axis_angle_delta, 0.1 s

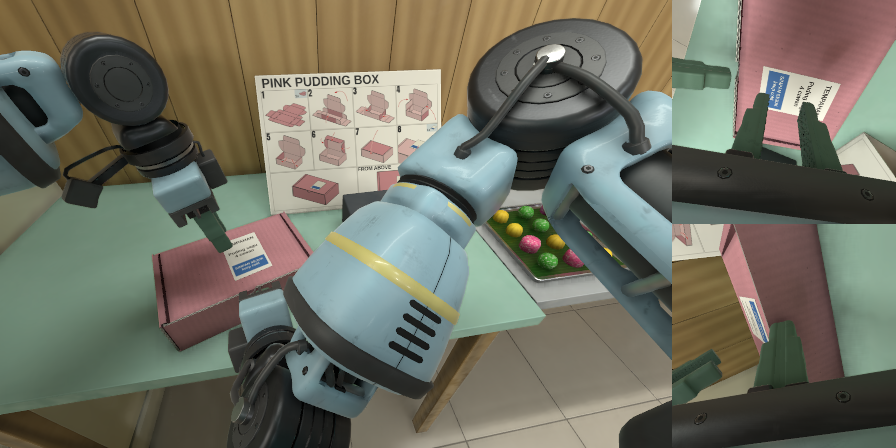R 483 9 65, 90 8 -42, -42 -5 -91, 0. L 551 55 140, 3 -17 -98, 97 24 -1, 28. Base. Head -16 40. Camera 224 -23 407, 74 -21 -64, -28 -96 0

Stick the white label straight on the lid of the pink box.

right position: 0.0 -0.6 1.3; rotation: -0.10 0.67 0.73 8.9; gripper: 4.0
left position: 1.3 3.0 2.6; gripper: 5.0
base: 0.0 0.0 0.0
head: 0.1 0.0
